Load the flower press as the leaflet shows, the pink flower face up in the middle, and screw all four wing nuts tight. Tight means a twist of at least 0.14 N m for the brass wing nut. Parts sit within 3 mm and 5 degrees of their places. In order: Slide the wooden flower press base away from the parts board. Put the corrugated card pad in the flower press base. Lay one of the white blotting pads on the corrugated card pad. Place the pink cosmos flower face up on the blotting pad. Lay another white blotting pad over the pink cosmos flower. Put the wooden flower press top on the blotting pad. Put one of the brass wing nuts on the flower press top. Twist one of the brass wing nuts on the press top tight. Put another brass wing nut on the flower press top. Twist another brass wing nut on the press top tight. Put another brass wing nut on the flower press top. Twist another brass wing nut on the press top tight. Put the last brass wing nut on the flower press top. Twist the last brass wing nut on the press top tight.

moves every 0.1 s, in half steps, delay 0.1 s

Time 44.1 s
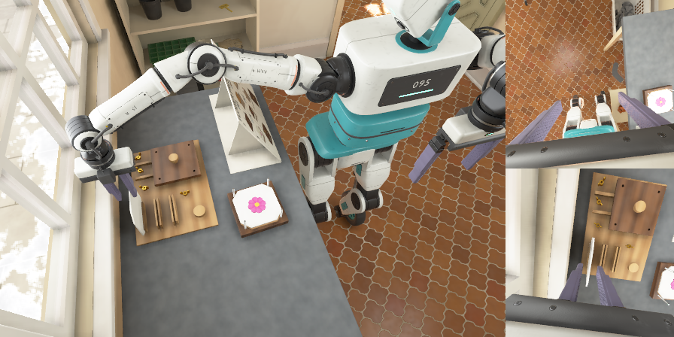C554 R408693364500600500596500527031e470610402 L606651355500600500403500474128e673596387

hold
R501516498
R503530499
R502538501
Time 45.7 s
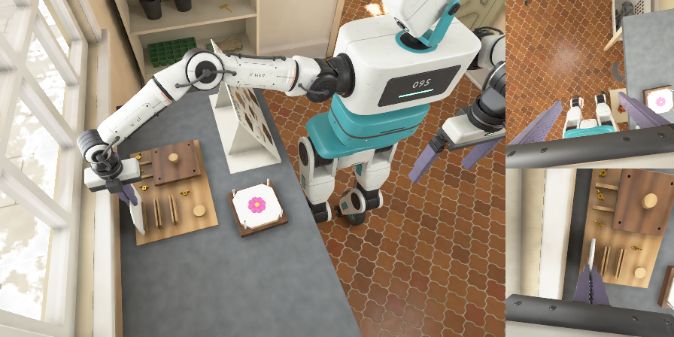C554 R408705364500600500596500527003e469614402 L606651355500600500403500474128e673596387

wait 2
R500472500
R504444500501498498500
R526436501503488495500
R555446501505476489500e514458518
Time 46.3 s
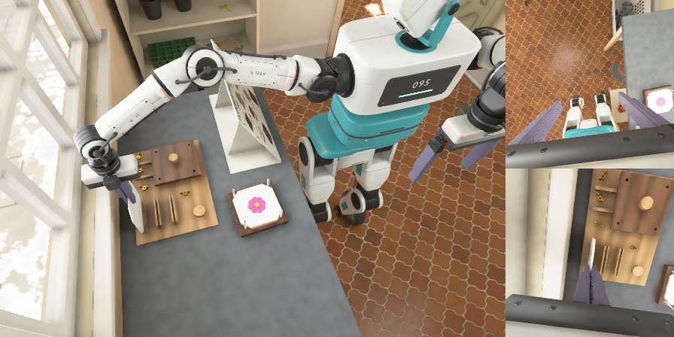C554 R408699364500600500596500527003e470611403 L606651355500600500403500474128e673596387

R582454503509462485500
R606462506513450477500
R618470507516446476500
R620478508517444477500
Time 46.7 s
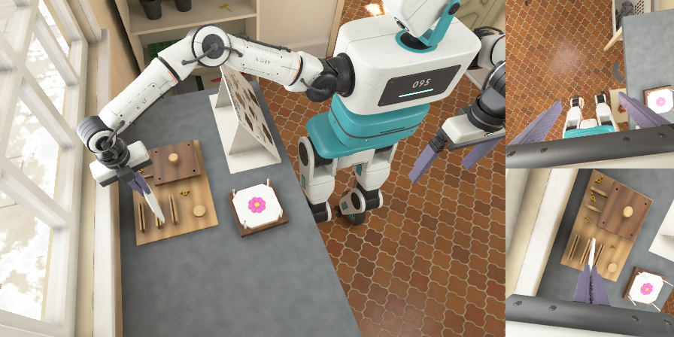C554 R425688365510599508584487552003e474601406 L606651355500600500403500474128e673596387

R621484511521444479500
R619488510523442480500
R617490509524442482500
R617494509527444486500
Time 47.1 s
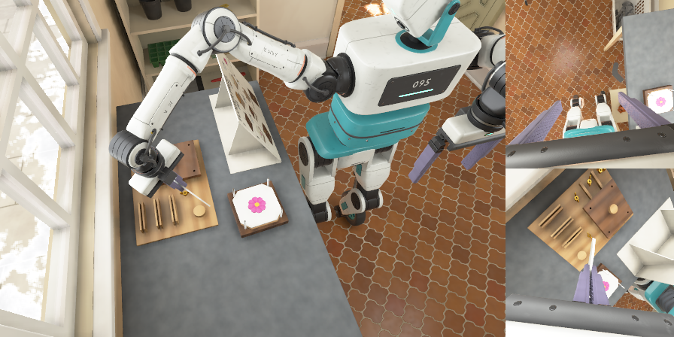C554 R451684367516594529552467579003e479592405 L606651355500600500403500474128e673596387

R615498510527444489500e518490466
R613502509528444491500
R608508509528444493500
R607514508528444498500
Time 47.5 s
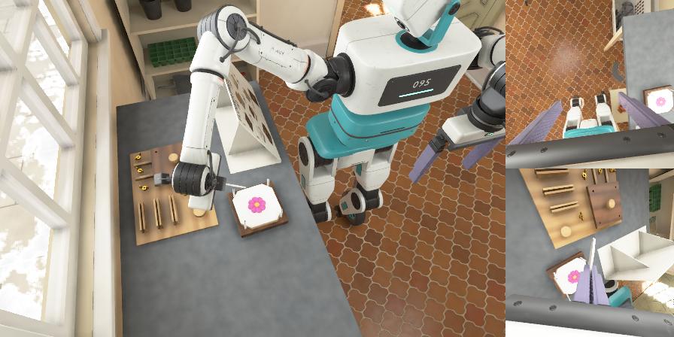C554 R477684369505585553513447584003e484589397 L606651355500600500403500474128e673596387

R606518506527446499500
R598520502524450500500e535526417
R561514502516470499500e518526449
R520506500e503512484
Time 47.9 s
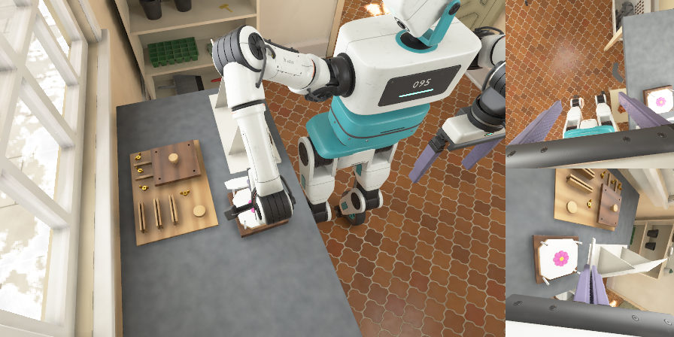C554 R499687370479572566480430569003e493591380 L606651355500600500403500474128e673596387

R502502501499502497500e495502502
hold
R501502498
R504512491
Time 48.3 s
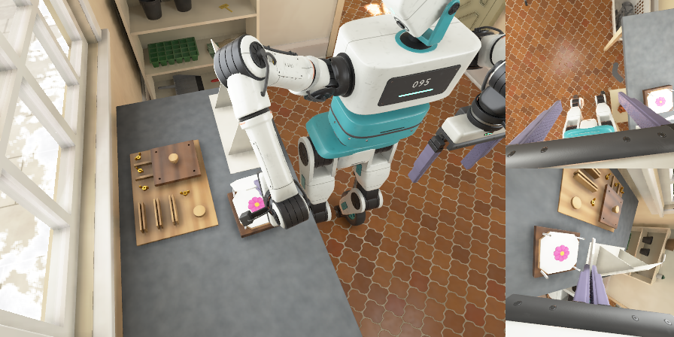C554 R501688370477571567477429567003e493592378 L606651355500600500403500474128e673596387

R506526487
R504538491
R502544496
R500550500
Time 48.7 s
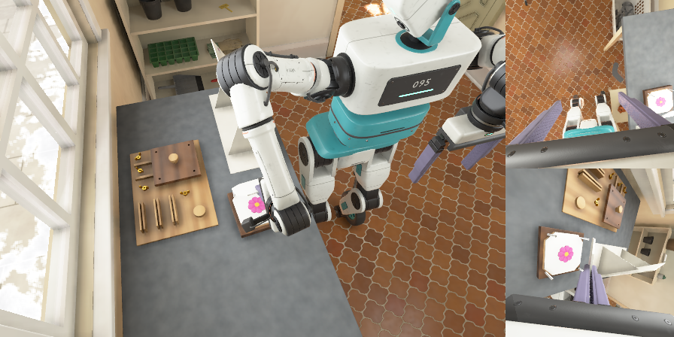C554 R502693368477570567477429567003e494595374 L606651355500600500403500474128e673596387

R499550502
R498540504
R497528505
R498520508
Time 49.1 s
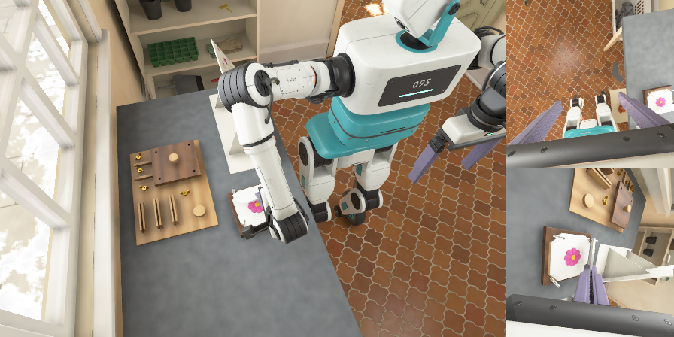C554 R502703369477570567477429567003e495600369 L606651355500600500403500474128e673596387

R498516510500500500525
R497510505
hold
hold
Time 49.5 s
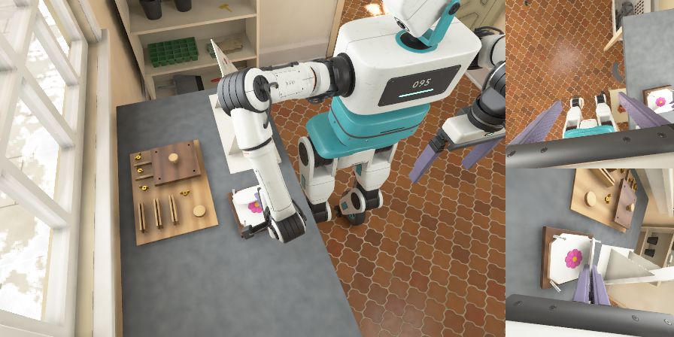C554 R502707370477570567477429567015e494602369 L606651355500600500403500474128e673596387

R501502498
R502516490
R506534483
R507542481
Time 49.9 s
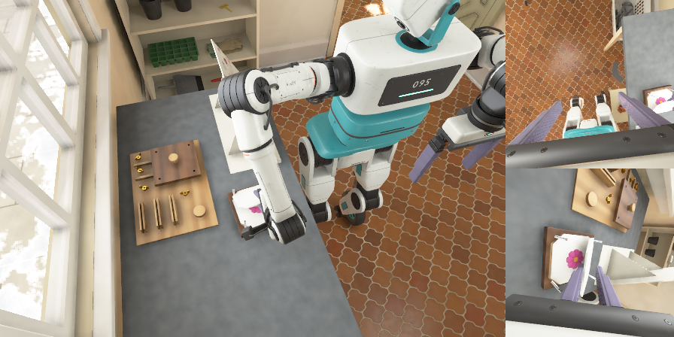C554 R502708369477571567477429567028e495603367 L606651355500600500403500474128e673596387

R507542481
R506544483
R503542488498500499500
R503526493
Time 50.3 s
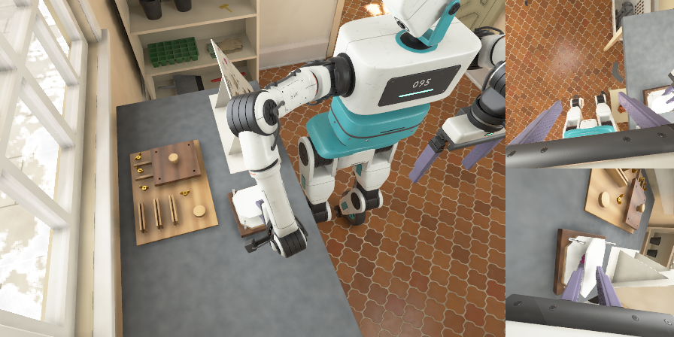C554 R503717366477570567477429566028e499610360 L606651355500600500403500474128e673596387

hold
hold
hold
R504500486
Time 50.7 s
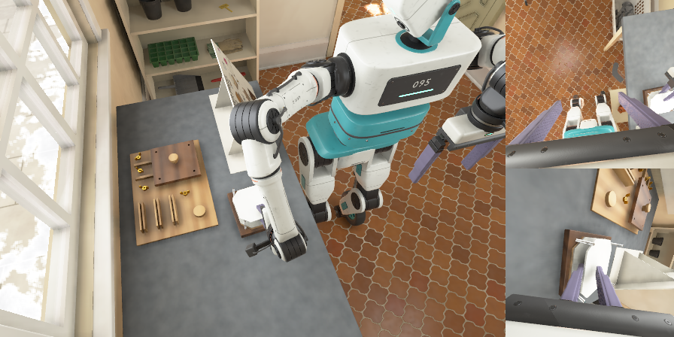C554 R504721365477571567477429567028e500612359 L606651355500600500403500474128e673596387

R508500473
R510494469
R509486471
R507464477
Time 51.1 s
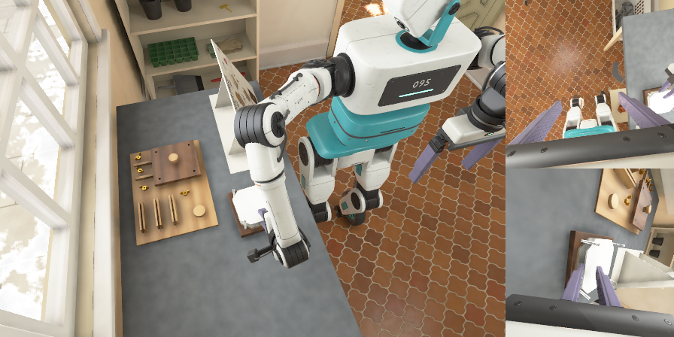C554 R505720360477571567477429567028e502613357 L606651355500600500403500474128e673596387

R501442485500498500503
R482440496496492498500
R457452506493484497506e460462547
R424474515488472492500
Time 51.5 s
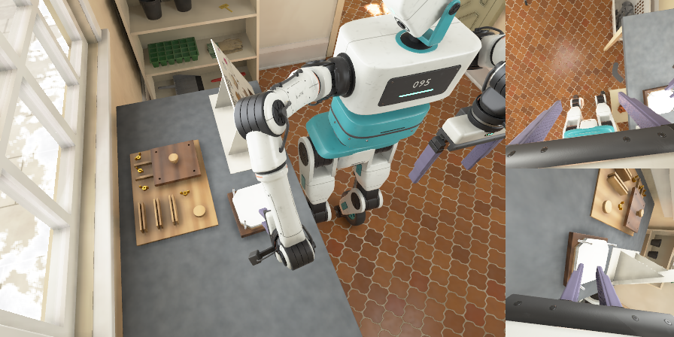C554 R505710357476572565475430567031e501607360 L606651355500600500403500474128e673596387

R399494523483462490504
R393506529481456489500
R398508534484456488505e443474603
R403508541484456486500e465462603
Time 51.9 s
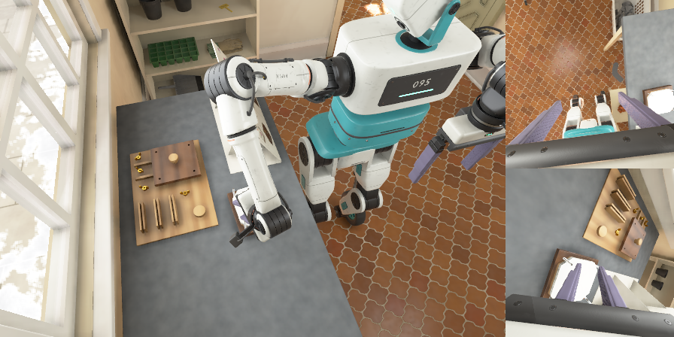C554 R485707361467581548452442566038e486601379 L606651355500600500403500474128e673596387

R406508549484454486503e485452603
R409506557485452484500e502446605
R409506566487452481504e511450604
R412504569490452480500e511462603
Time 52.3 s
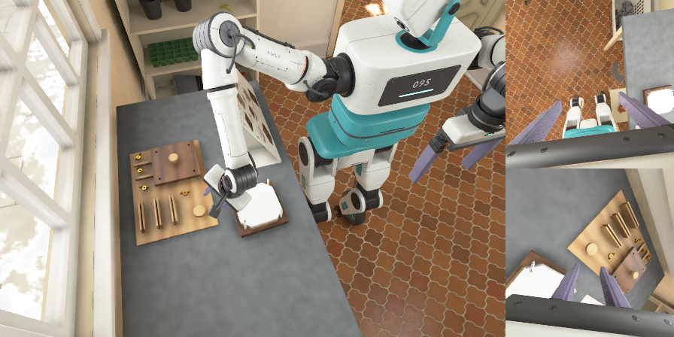C554 R465709371465590526426457551046e481591402 L606651355500600500403500474128e673597387

R418504572491452481500e507482603
R423506574492454479500
R428504579497456479500
R433504586499456479500
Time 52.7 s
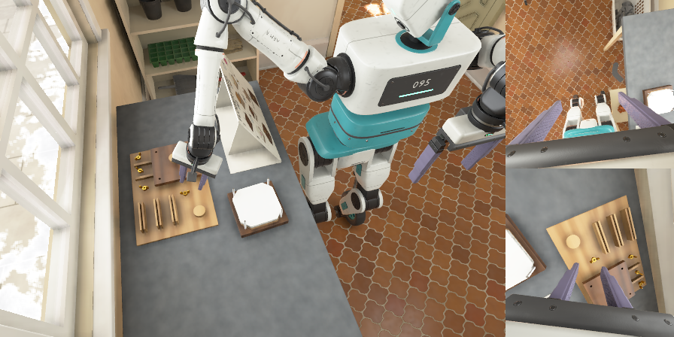C554 R447711386475597507406474523050e482587426 L606651355500600500403500474128e673597387

R441506594499454478500
R448506601502452477500
R451506605504452478500e496570584
R461504588502460481500
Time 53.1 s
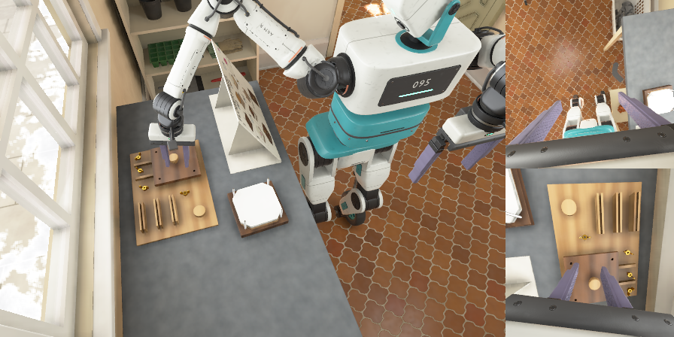C554 R433712407491600500401491490050e481598449 L606651355500600500403500474128e673596387

R482504547501478489500
R496500514504492497500
hold
hold
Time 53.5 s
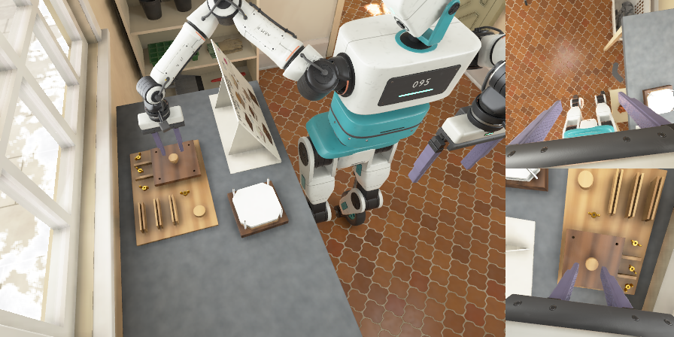C554 R428713419501600499404500472050e480607457 L606651355500600500403500474128e673596387

hold
R495518496
R494534493
R495540491
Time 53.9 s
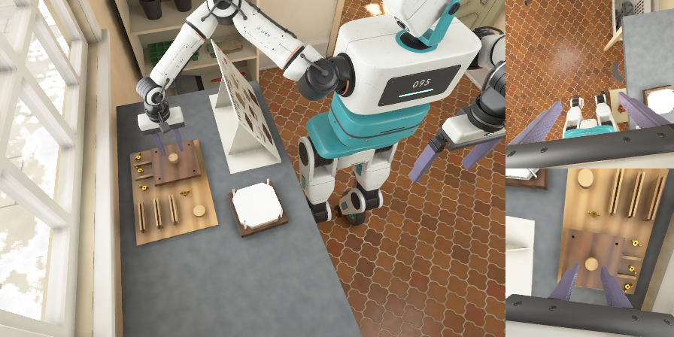C554 R428714418500600500404500472050e479607456 L606651355500600500403500474128e673596387

R495534496
R499530497
R500526500
R502516501
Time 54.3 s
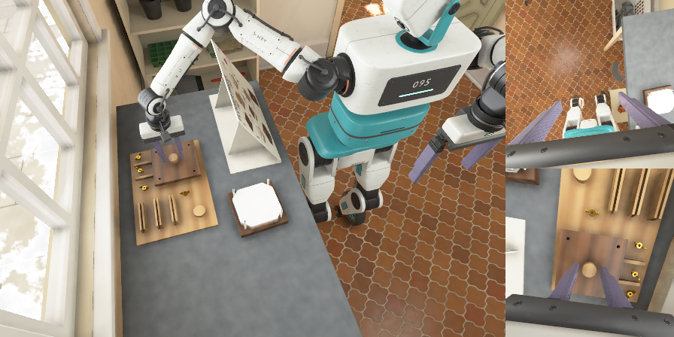C554 R427722417500600500404500472050e476611454 L606651355500600500403500474128e673596387

R500504500
hold
R500500500500500500460
R500500500500500500460
R500500500500500500460
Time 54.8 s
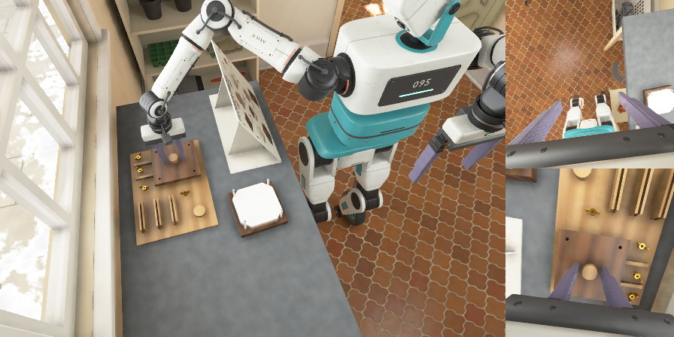C554 R427724417500600500404500472050e476612453 L606651355500600500403500474128e673596387

hold
R500500500500500500467
hold
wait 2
R500472500
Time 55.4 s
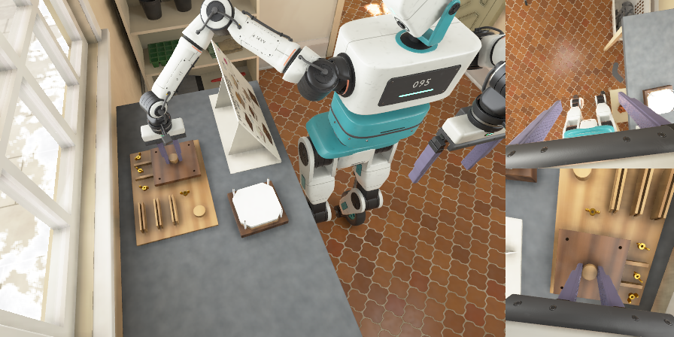C554 R427724417500600500404500472033e476612453 L606651355500600500403500474128e673596387

R502444496500498500500
R509438482500490500500
R518448462500478500500
R531464433500462500500
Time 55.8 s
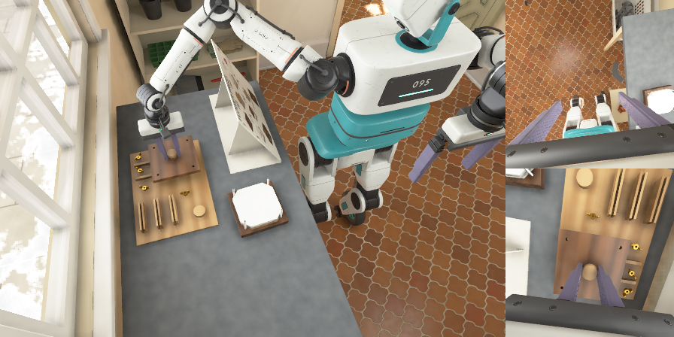C554 R428715415500600500405500469033e478607454 L606651355500600500403500474128e673596387

R544478410500448500500e492494479
R561484403500438500500
R573486406498434499500
R585486414499430497500
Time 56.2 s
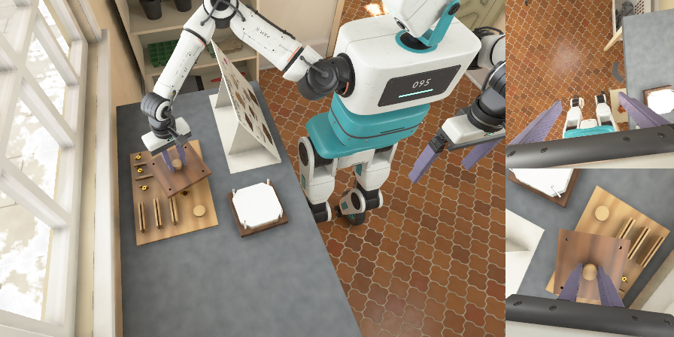C554 R438709398499600501423500436033e478604450 L606651355500600500403500474128e673596387

R592486422499430497500
R598486429498430499500
R602486438500430500500
R608486449500432500500e488510479
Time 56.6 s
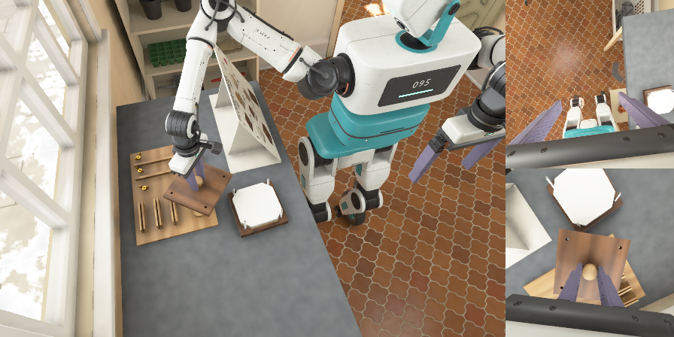C554 R457706380499600500467500406033e476603444 L606651355500600500403500474128e673596387

R614486461499434497500
R619486472499434497500
R612488482501440498500
R570492491501464498500
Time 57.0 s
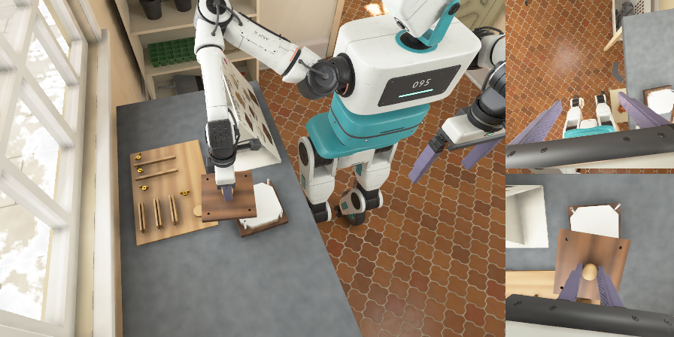C554 R482703371499600500518500402033e473605439 L606651355500600500403500474128e673596387

hold
R502500501499500497500
hold
R502500501
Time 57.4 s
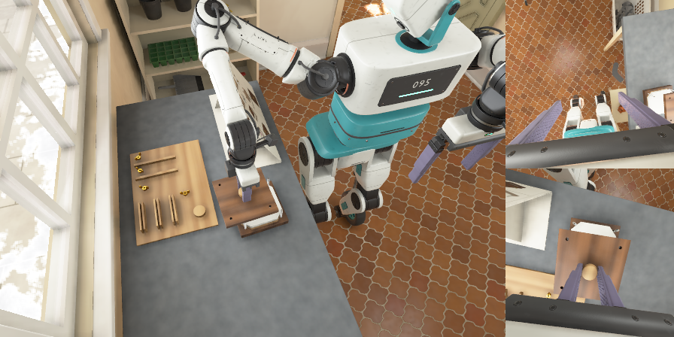C554 R491702370500600500534500406033e472605437 L606651355500600500403500474128e673596387

R515506505
R531512510
R536516513
R536516513
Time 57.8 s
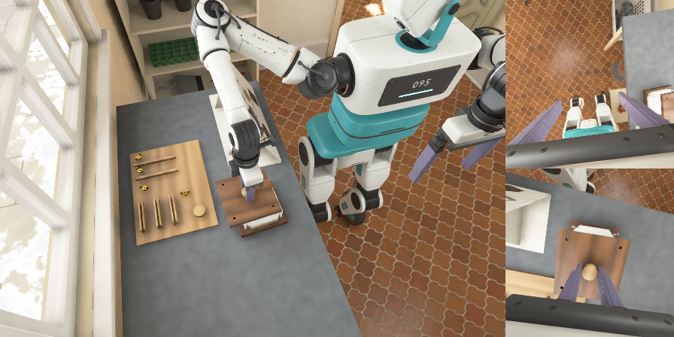C554 R495704371500600500533500406033e472605436 L606651355500600500403500474128e673596387

R526516510
R517516506
R508514502
R502514501
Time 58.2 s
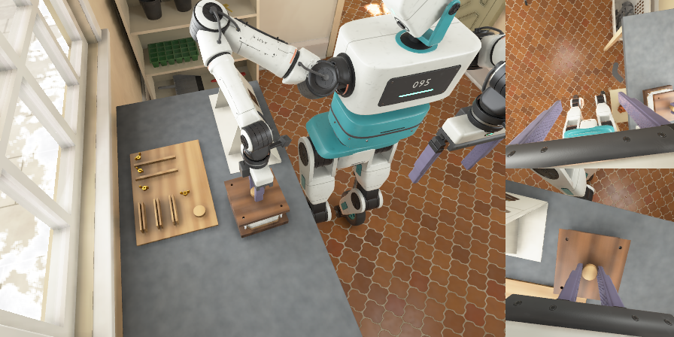C554 R500708373500600500533500406033e471606434 L606651355500600500403500474128e673596387

R500514500
R500512500
R500506500
hold
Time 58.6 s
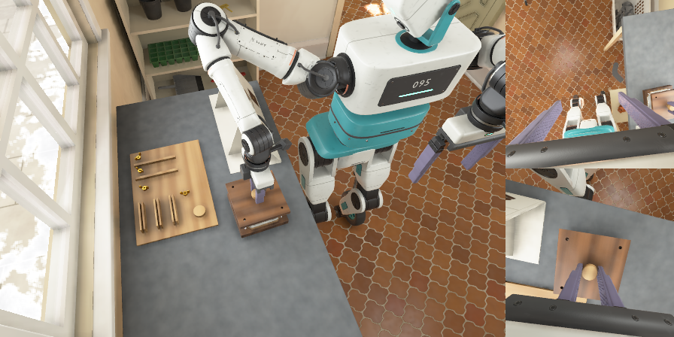C554 R501711373500600500534500406033e471607432 L606651355500600500403500474128e673596387

hold
hold
hold
R500510500
R500522500
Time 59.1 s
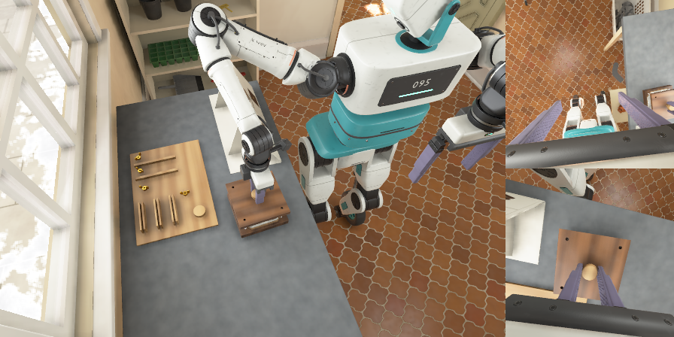C554 R501712373500600500533500406033e471607432 L606651355500600500403500474128e673596387

R500526500
R500524500
R500518500
R500512500
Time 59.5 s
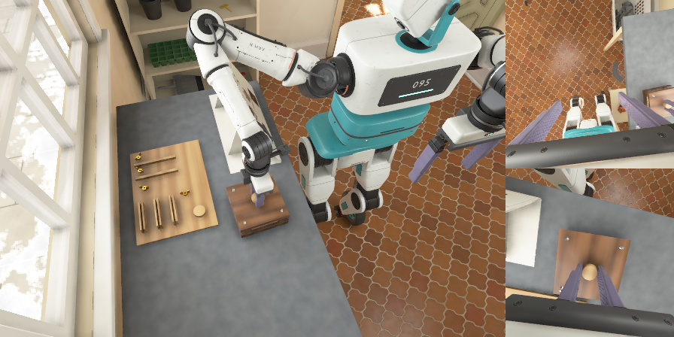C554 R501718373500600500533500406033e470608428 L606651355500600500403500474128e673596387

hold
R500500500
hold
hold
R500500500499502502517
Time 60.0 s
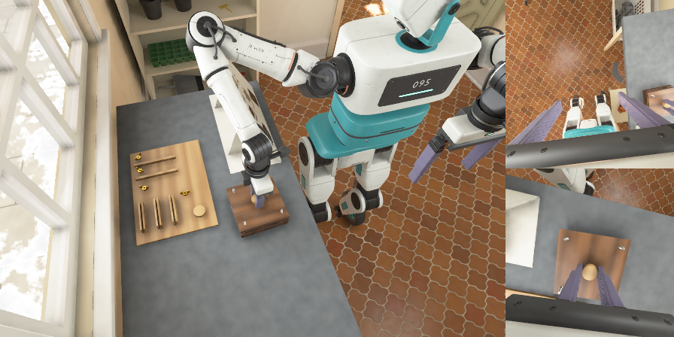C554 R501719373500600500533500406033e469609427 L606651355500600500403500474128e673596387

hold
R500500500500500500500
hold
hold
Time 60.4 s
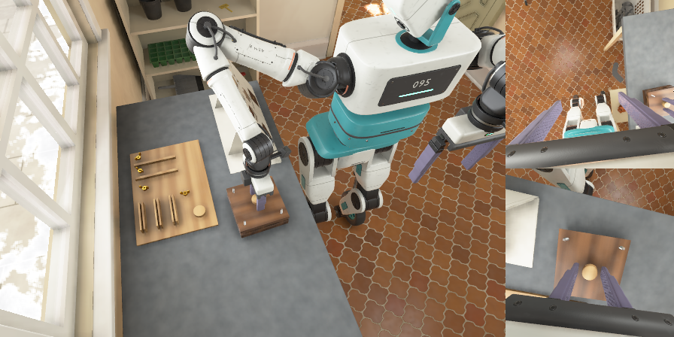C554 R501719373499600500533500406050e469609427 L606651355500600500403500474128e673596387

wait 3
R495466502e506492529
R484434506500500500494
R452438513500502500500
R418460519500504500488
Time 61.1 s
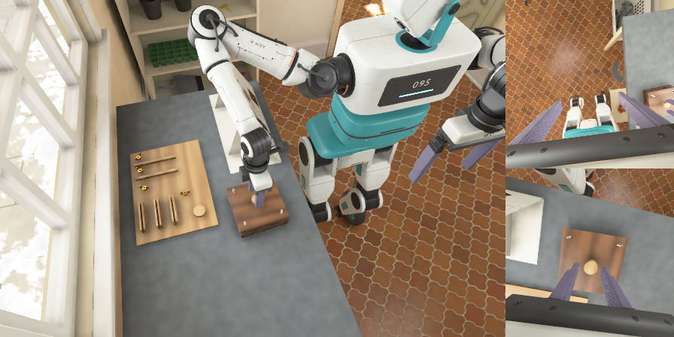C554 R499712374499600499533500406050e471606433 L606651355500600500403500474128e673596387

R395482521501506498500
R385498523501506498495
R382510526500506500500e505512527
R383520527501504503497e497520516
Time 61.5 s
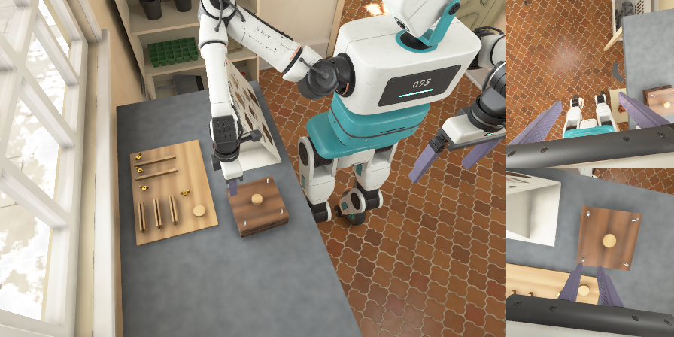C554 R478707378501600499529499404033e476603445 L606651355500600500403500474128e673596387

R386530526501504503500
R389540525502504501500
R392552522502506501500
R402554520
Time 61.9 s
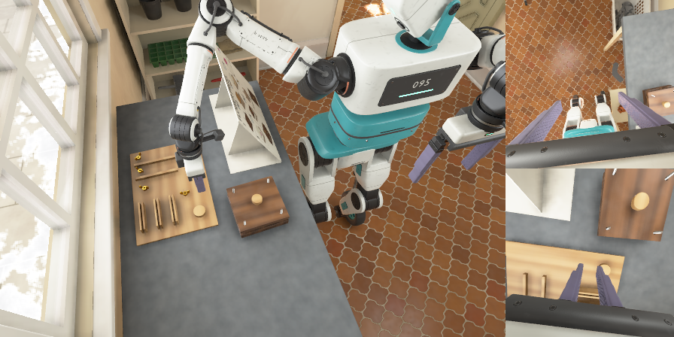C554 R453713384501600500526500403030e474608446 L606651355500600500403500474128e673596387

R440536514501502503500
R480512504
hold
hold
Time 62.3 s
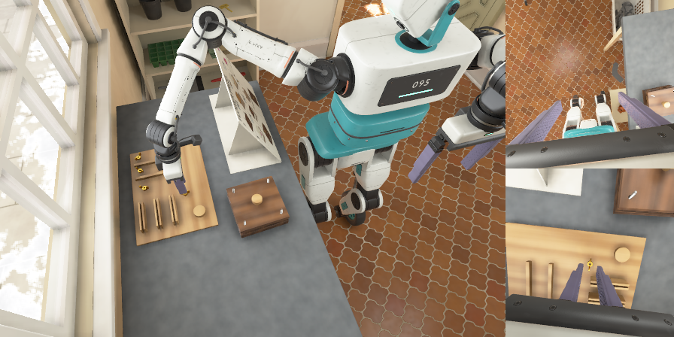C554 R439721387501600500523500403030e471614443 L606651355500600500403500474128e673596387

hold
hold
R500520500500502500496
R502540501500504500500
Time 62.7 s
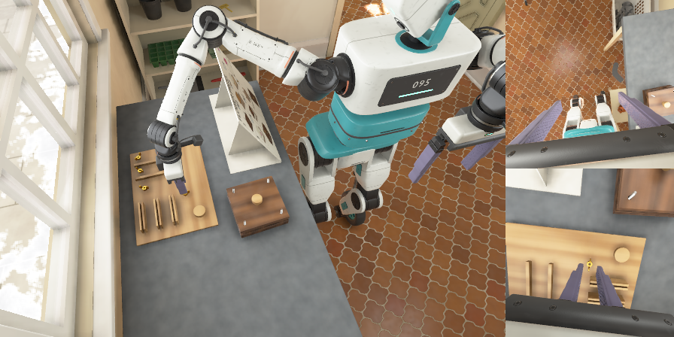C554 R440720387500600500524500403030e471613443 L606651355500600500403500474128e673596387

R502540501
R500530500
R500524500e495514497
R500522500
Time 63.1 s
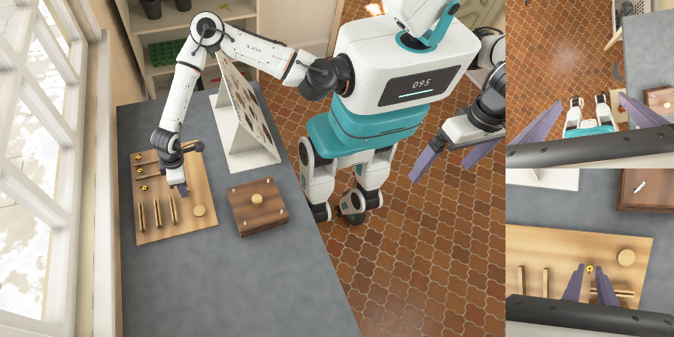C554 R440728387500600501522500402026e469616440 L606651355500600500403500474128e673596387

R500514500
hold
hold
R499500502500500500474
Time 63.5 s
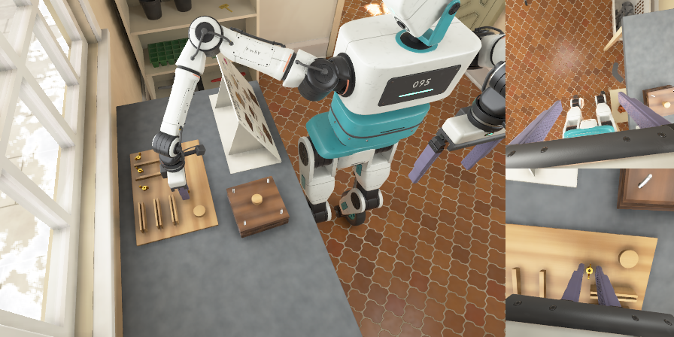C554 R440731387500600500522500402026e468618439 L606651355500600500403500474128e673596387

hold
hold
hold
hold
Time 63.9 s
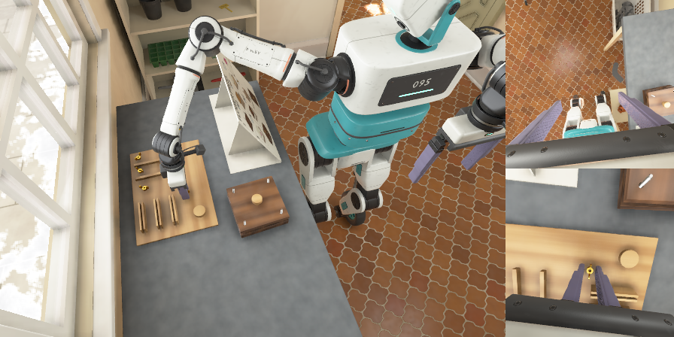C554 R440731387500600500522500402015e468618439 L606651355500600500403500474128e673596387

hold
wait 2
R500476500
R500452500
R502442501
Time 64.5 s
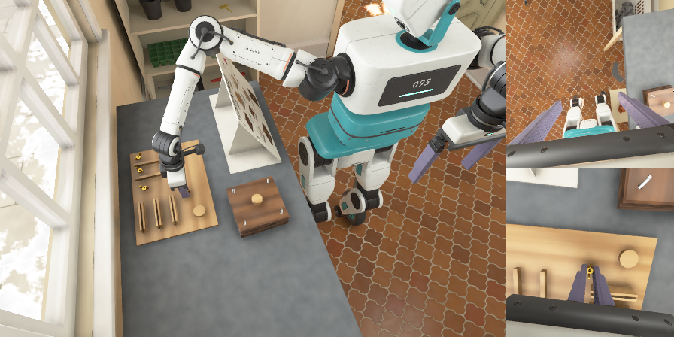C554 R440729387500600500522500402014e469617440 L606651355500600500403500474128e673596387

R502446501
R501468498
hold
R498500499
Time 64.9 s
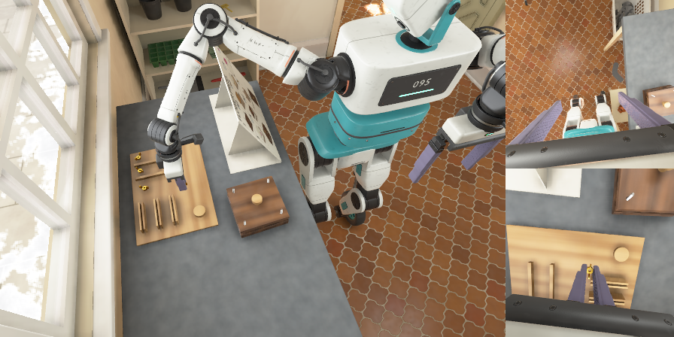C554 R440719387500600500522500402014e471613443 L606651355500600500403500474128e673596387

hold
hold
B491500500
B475500500
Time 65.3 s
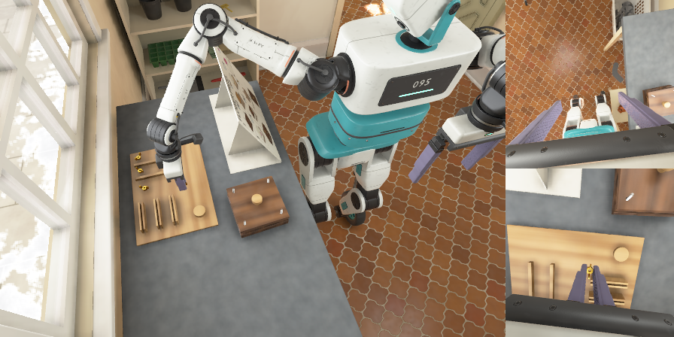C554 R440719387500600500522500402014e471613443 L606651355500600500403500474128e673596387

B460500500
B454500501
B458500501
R502500496 B470500500
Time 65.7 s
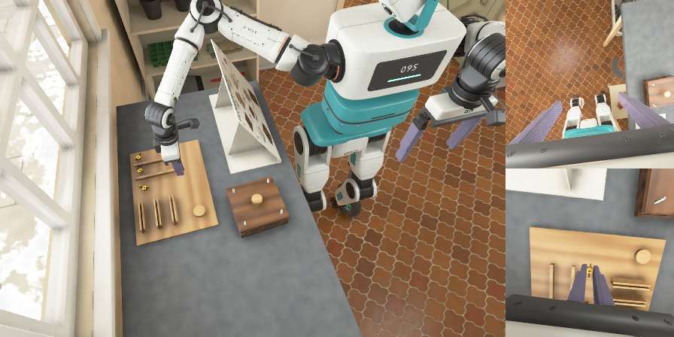C554 R435719404500600500522500402014e467613457 L602651372500600500403500474128e669596401

B487500498
B499500489
B503500472
R499500502 B502500456
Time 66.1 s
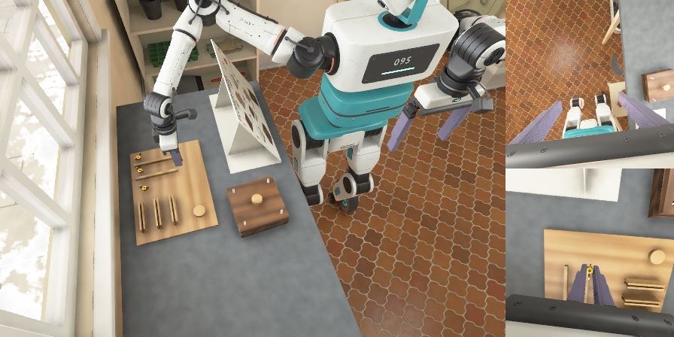C554 R433719412500600500520500402014e465613467 L599651376500600500403500476128e666596408

L496498505 B500500448
R499500504 B500500451
B500500464
R501500498 B500500483
